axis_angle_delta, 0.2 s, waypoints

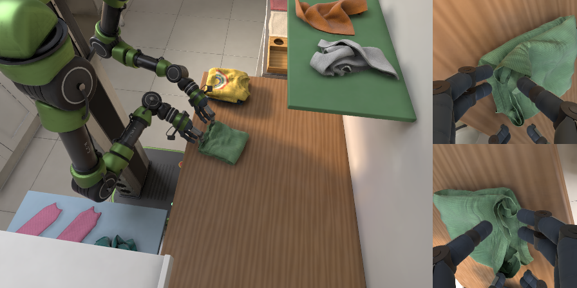R 319 -23 860, 51 -6 -86, -81 31 -50, 28, tips 0 -23 146, 12 22 147, -12 22 147. L 353 82 860, 43 -28 -86, 67 -54 51, 27, tips 0 23 146, 12 -22 147, -12 -22 147. Base. Camera 478 -573 1766, -7 51 -86, 99 14 0

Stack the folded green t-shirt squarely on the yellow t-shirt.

right position: -0.1 -0.2 1.5; rotation: 0.31 0.95 0.00 4.5; gripper: 2.8; thumb: 0.0 0.1 0.0; index: 0.0 -0.1 0.0; middle: 0.0 0.0 0.0
left position: 0.0 0.3 1.5; rotation: 0.40 0.92 0.00 4.7; gripper: 2.8; thumb: 0.0 0.1 0.0; index: 0.0 0.1 0.0; middle: 0.0 0.0 0.0
base: 0.0 0.0 0.0
